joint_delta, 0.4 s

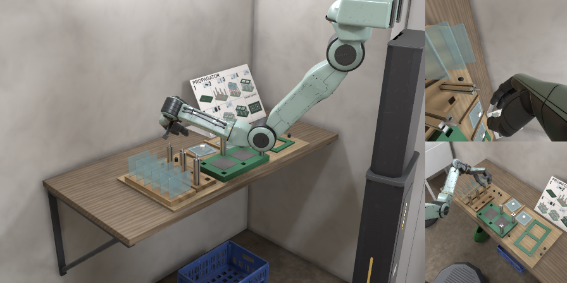R joints -17 33 76 -53 -88 7, 724 -8 1059, -18 -68 -71, 97 -26 0, 28, tips 19 33 149, 31 80 150, 8 80 150, -14 49 79. Torso joints 770. Base. Camera -383 1640 1913, 46 -79 -41, -86 -50 0

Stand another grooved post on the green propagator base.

R462563337485532603500t500500500i500501500m500500500r500500500 B500500500
